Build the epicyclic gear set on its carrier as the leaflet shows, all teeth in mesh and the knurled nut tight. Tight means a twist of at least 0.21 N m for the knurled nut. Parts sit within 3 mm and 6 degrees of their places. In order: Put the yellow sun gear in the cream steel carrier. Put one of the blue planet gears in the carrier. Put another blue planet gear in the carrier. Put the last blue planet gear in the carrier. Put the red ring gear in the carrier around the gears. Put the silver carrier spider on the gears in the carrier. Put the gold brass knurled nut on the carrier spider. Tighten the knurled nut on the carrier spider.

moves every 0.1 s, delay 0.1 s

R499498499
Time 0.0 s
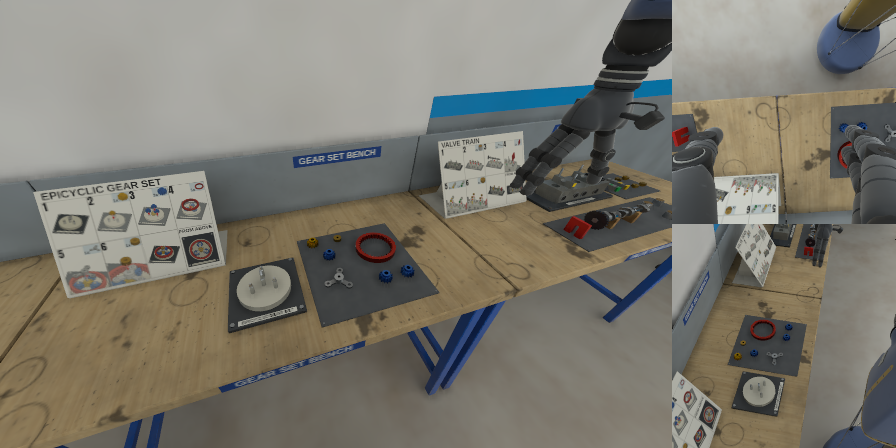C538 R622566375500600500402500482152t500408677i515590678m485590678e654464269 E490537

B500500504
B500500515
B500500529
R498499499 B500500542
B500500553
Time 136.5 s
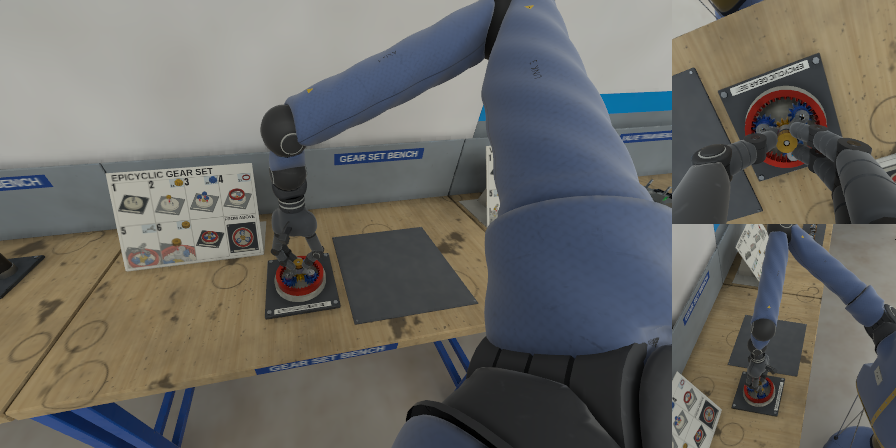C538 R473628372500600499402500521018t500479676i515517677m485523678e573498385 E467537

Rt500494500i500508500m500506500
Rt500488501i500516501m500511500
Ri500517501m500508500
Ri500509501m500504500
Ri500502500
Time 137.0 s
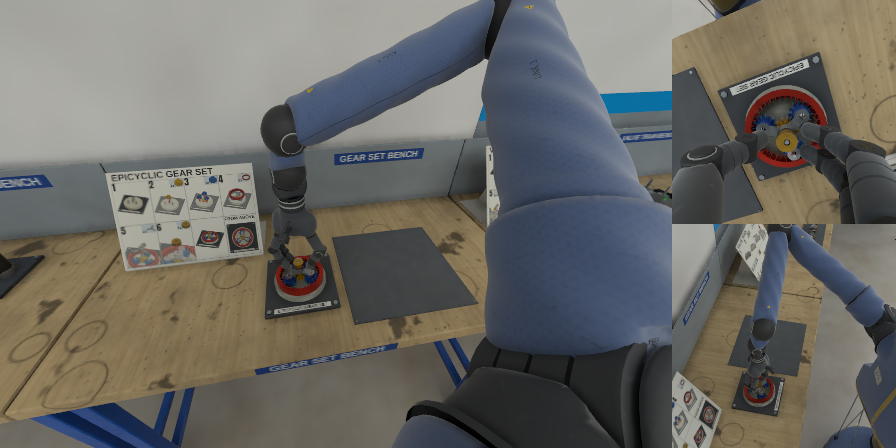C538 R473628372500600499402500522044t500467677i515534678m485533678e573498385 E467537

R499498498i500498500
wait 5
R500496499
R500491499
R500485498
R500480498
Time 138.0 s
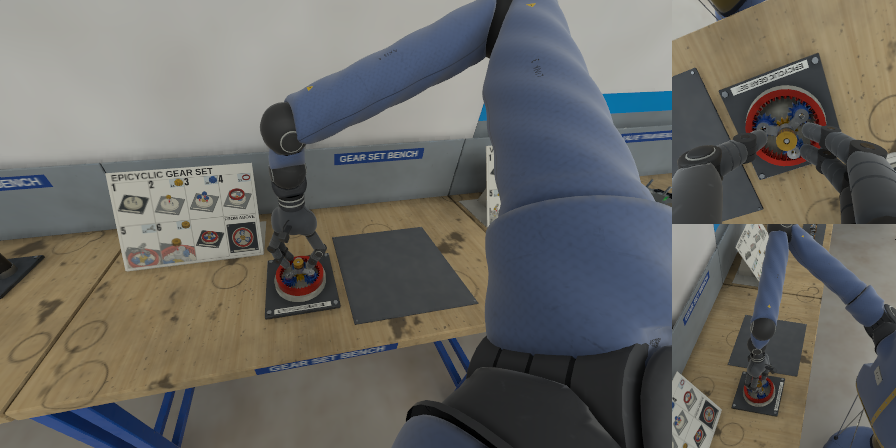C538 R473626372500600499402500522043t500467677i515533678m485533678e573497385 E467537

R499474498e509492494
R499466499e510488491
R499461499e510484488
R500462499e509485488
R500468498e507488491
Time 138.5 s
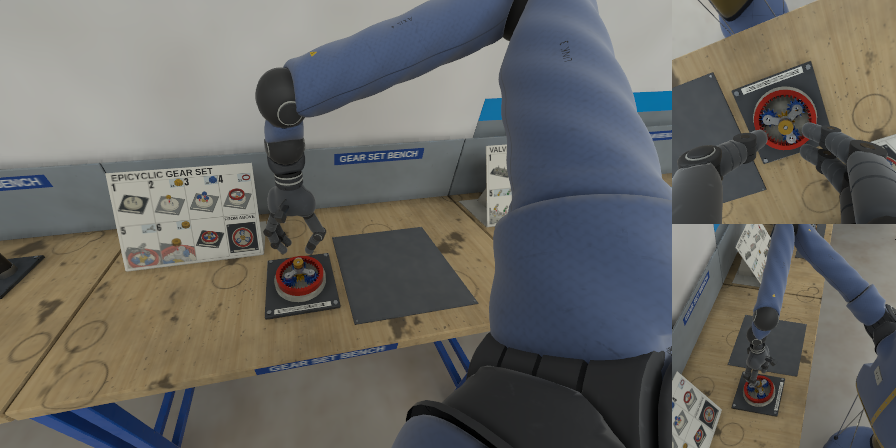C538 R473611372499600499402500522043t500467677i515533678m485533678e577489379 E467537

R499476498e505492494
R499485499
hold
hold
R500499498
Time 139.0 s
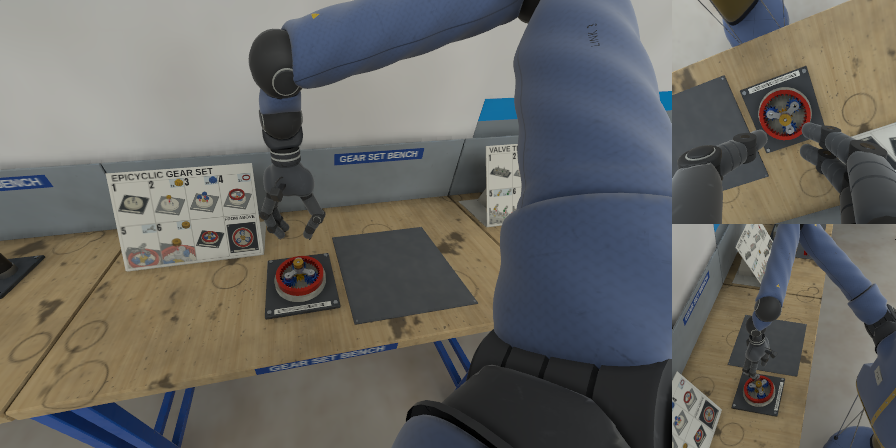C538 R473600372500600499402500522043t500467677i515533678m485533678e579484376 E467537

hold
hold
hold
hold
hold
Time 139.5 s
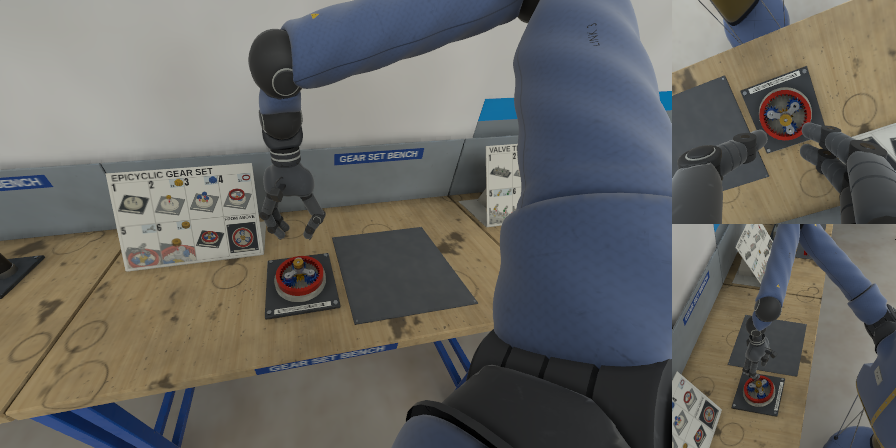C538 R473600372500600499402500522043t500467677i515533678m485533678e579484376 E467537

hold
hold
